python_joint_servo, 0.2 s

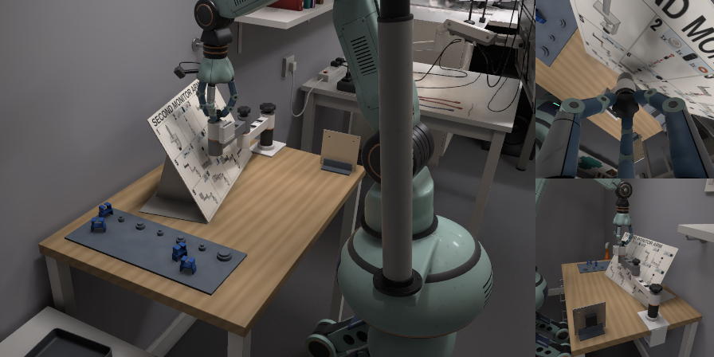R joints 9 11 98 1 62 63, 449 -68 1025, 0 0 -100, 30 -95 0, 29, tips 0 -22 146, 22 9 146, -17 14 146. Torso joints 225. Base. Camera -214 1012 1529, 37 -79 -48, -89 -45 5
arm.servo_j([0.149, 0.186, 1.705, 0.023, 1.081, 1.106])
arm.gripper.move(0.029)
arm.move_thumb(0.000, -0.022, 0.146)
arm.move_index(0.022, 0.009, 0.146)
arm.move_middle(-0.017, 0.014, 0.146)
torso.move(0.225)
base.move(0.000, 0.000, 0.000)

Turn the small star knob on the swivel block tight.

arm.servo_j([0.149, 0.185, 1.704, 0.024, 1.084, 1.320])
arm.gripper.move(0.014)
arm.move_thumb(0.001, 0.003, 0.133)
arm.move_index(-0.019, 0.003, 0.121)
arm.move_middle(0.006, -0.018, 0.123)
